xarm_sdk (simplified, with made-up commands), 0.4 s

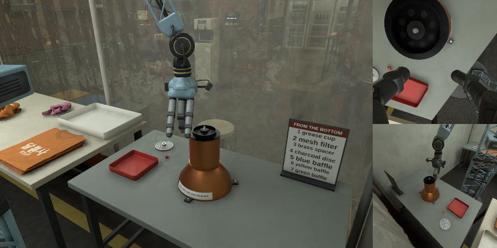R 446 -471 295, -3 -1 -100, -100 -8 3, 70, tips 0 -55 176, 30 124 157, 0 39 178, -30 124 157. Camera -402 -689 693, 88 22 -42, 22 -97 -3
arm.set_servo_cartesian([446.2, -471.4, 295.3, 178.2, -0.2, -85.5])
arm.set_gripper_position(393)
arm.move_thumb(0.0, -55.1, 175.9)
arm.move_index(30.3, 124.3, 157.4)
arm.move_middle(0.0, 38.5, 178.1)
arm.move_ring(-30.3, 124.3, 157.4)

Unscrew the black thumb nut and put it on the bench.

arm.set_servo_cartesian([482.8, -534.3, 290.6, 180.0, -0.3, -92.8])
arm.set_gripper_position(253)
arm.move_thumb(0.0, -38.5, 175.9)
arm.move_index(30.3, 124.5, 156.8)
arm.move_middle(0.0, 28.3, 178.1)
arm.move_ring(-30.3, 124.5, 156.8)
